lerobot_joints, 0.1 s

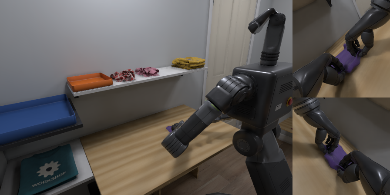R joints 22 23 -67 97 -14 -46 61, 411 16 793, 25 18 -95, 88 36 30, 2, tips 17 42 121, 21 60 124, 4 58 124, -12 57 121, -28 59 109. L joints 21 42 -62 101 1 -29 53, 423 110 794, 23 -20 -95, -85 43 -30, 3, tips 17 -41 122, 21 -58 124, 4 -61 124, -13 -57 122, -28 -58 109. Torso joints 389. Base. Camera -360 841 1493, 81 -47 -35, -52 -85 -5
{"right_j1.pos": 21.8, "right_j2.pos": 23.0, "right_j3.pos": -66.7, "right_j4.pos": 97.2, "right_j5.pos": -13.8, "right_j6.pos": -45.6, "right_j7.pos": 60.8, "right_grip.pos": 2, "right_thumb_x.pos": 17.4, "right_thumb_y.pos": 42.1, "right_thumb_z.pos": 121.3, "right_index_x.pos": 20.8, "right_index_y.pos": 59.8, "right_index_z.pos": 124.4, "right_middle_x.pos": 4.2, "right_middle_y.pos": 58.5, "right_middle_z.pos": 124.1, "right_ring_x.pos": -12.3, "right_ring_y.pos": 57.1, "right_ring_z.pos": 121.2, "right_little_x.pos": -27.8, "right_little_y.pos": 59.2, "right_little_z.pos": 109.4, "left_j1.pos": 21.3, "left_j2.pos": 41.9, "left_j3.pos": -62.1, "left_j4.pos": 100.9, "left_j5.pos": 0.7, "left_j6.pos": -29.4, "left_j7.pos": 52.8, "left_grip.pos": 3, "left_thumb_x.pos": 17.1, "left_thumb_y.pos": -41.4, "left_thumb_z.pos": 121.7, "left_index_x.pos": 20.5, "left_index_y.pos": -58.3, "left_index_z.pos": 124.1, "left_middle_x.pos": 3.5, "left_middle_y.pos": -60.8, "left_middle_z.pos": 124.5, "left_ring_x.pos": -12.5, "left_ring_y.pos": -56.9, "left_ring_z.pos": 121.7, "left_little_x.pos": -27.8, "left_little_y.pos": -58.4, "left_little_z.pos": 109.0, "t1.pos": 389.4, "forward.pos": 0.0, "left.pos": 0.0, "turn_left.pos": 0.0}

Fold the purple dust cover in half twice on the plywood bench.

{"right_j1.pos": 21.6, "right_j2.pos": 22.7, "right_j3.pos": -66.7, "right_j4.pos": 96.4, "right_j5.pos": -14.0, "right_j6.pos": -45.3, "right_j7.pos": 61.0, "right_grip.pos": 0, "right_thumb_x.pos": 16.4, "right_thumb_y.pos": 50.1, "right_thumb_z.pos": 118.3, "right_index_x.pos": 20.8, "right_index_y.pos": 53.8, "right_index_z.pos": 122.4, "right_middle_x.pos": 4.3, "right_middle_y.pos": 55.0, "right_middle_z.pos": 123.1, "right_ring_x.pos": -12.4, "right_ring_y.pos": 56.9, "right_ring_z.pos": 121.2, "right_little_x.pos": -27.8, "right_little_y.pos": 58.2, "right_little_z.pos": 109.4, "left_j1.pos": 21.1, "left_j2.pos": 41.6, "left_j3.pos": -62.1, "left_j4.pos": 100.1, "left_j5.pos": 0.5, "left_j6.pos": -29.0, "left_j7.pos": 52.8, "left_grip.pos": 0, "left_thumb_x.pos": 16.3, "left_thumb_y.pos": -49.4, "left_thumb_z.pos": 118.6, "left_index_x.pos": 20.2, "left_index_y.pos": -52.4, "left_index_z.pos": 122.1, "left_middle_x.pos": 3.7, "left_middle_y.pos": -57.4, "left_middle_z.pos": 123.5, "left_ring_x.pos": -12.5, "left_ring_y.pos": -56.3, "left_ring_z.pos": 121.6, "left_little_x.pos": -27.7, "left_little_y.pos": -58.3, "left_little_z.pos": 109.0, "t1.pos": 389.1, "forward.pos": -0.1, "left.pos": 0.0, "turn_left.pos": 0.0}
